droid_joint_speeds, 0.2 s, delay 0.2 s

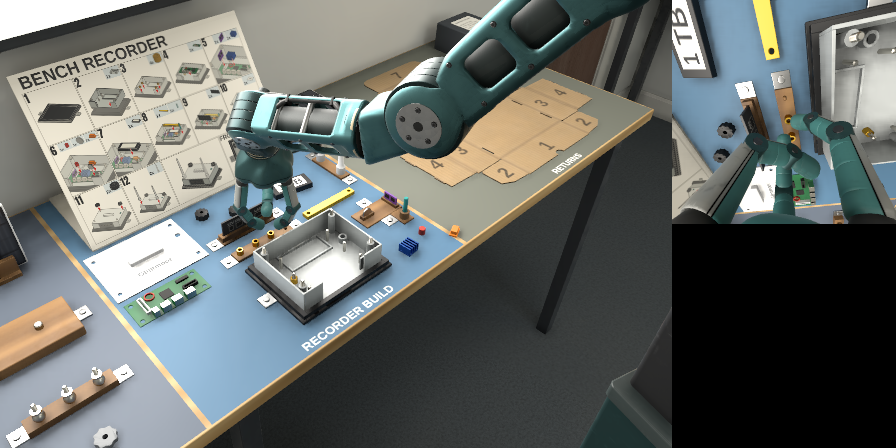R joints -34 28 50 -39 -61 -107, 510 221 843, 0 0 -100, -91 41 0, 26, tips 0 29 108, 16 9 152, -15 9 152. Torso joints 812. Base. Camera -226 462 1486, 68 -34 -65, -44 -90 1

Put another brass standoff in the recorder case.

[0.00, 0.02, -0.09, -0.03, 0.06, 0.05, 0.82, 0.000, 0.000, 0.000, 0.000, 0.000, 0.000, 0.000, 0.000, 0.000, 0.000, 0.000, 0.000, 0.00]
